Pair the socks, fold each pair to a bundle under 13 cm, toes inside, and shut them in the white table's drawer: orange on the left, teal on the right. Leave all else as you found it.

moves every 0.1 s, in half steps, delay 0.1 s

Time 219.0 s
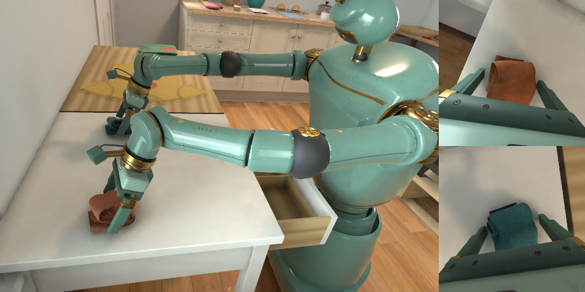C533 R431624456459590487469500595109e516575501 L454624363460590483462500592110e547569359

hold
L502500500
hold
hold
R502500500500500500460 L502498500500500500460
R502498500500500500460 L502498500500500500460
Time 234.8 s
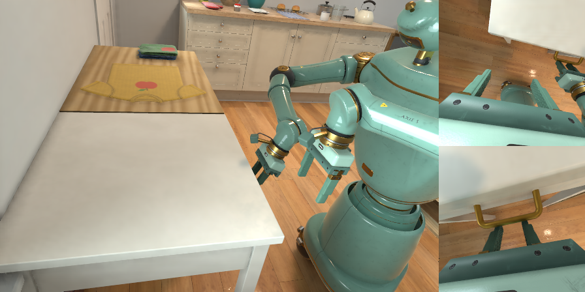C533 R544652433460591492479500598039e567584508 L567608382491600498479500598085e626552335

R496498499
R496498499
R496498499
R496498499
hold
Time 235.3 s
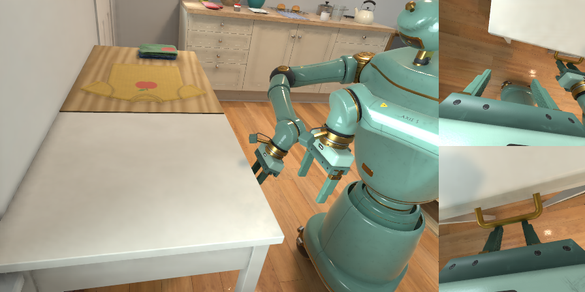C533 R543652433460591492479500598039e567584508 L567608382491600498479500598085e626552335

R496498499
hold
R500498500500500500500
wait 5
R530486513
R558472525498500498540
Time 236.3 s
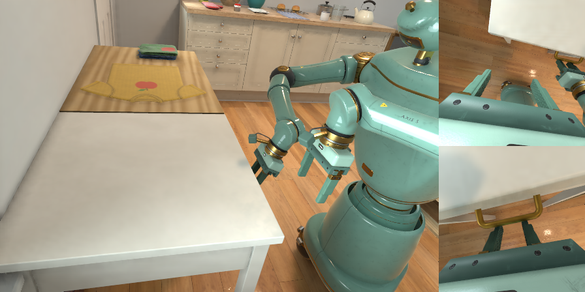C533 R543651433461592492479500598039e568584508 L567608382491600498479500598085e626552335

R562460536502500492500
R550454542503500486500
R541448548504500482500
R534442552504500482500
R531438554506500481500
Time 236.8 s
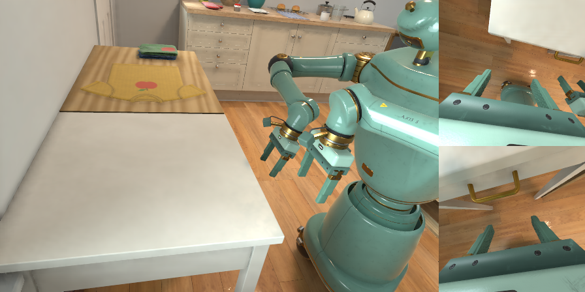C533 R557639444470595492478501598079e566576518 L567608382491600498479500598085e626552335

R530442552506500481500
R519464533
R508488512501500494500
hold
hold
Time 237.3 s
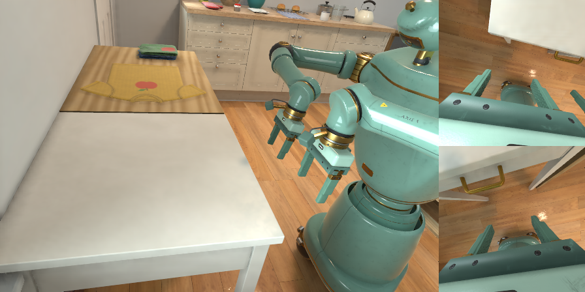C533 R562629452480598495478501598079e566567527 L567608382491600498479500598085e626552335

hold
R502498500
hold
hold
hold
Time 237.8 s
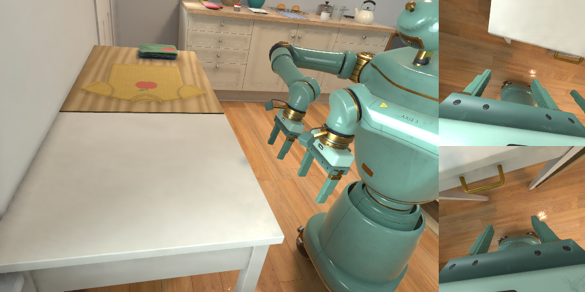C533 R562629452480598495478501598079e566567527 L567608382491600498479500598085e626552335

hold
hold
hold
hold
hold
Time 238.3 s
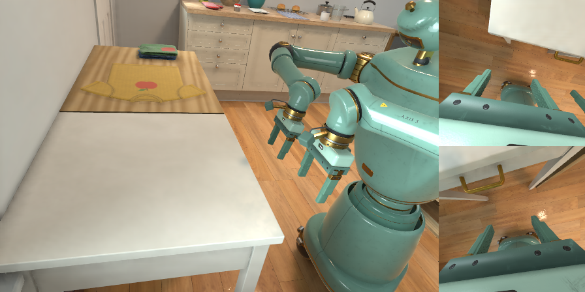C533 R562629452480598495478501598079e566567527 L567608382491600498479500598085e626552335

done
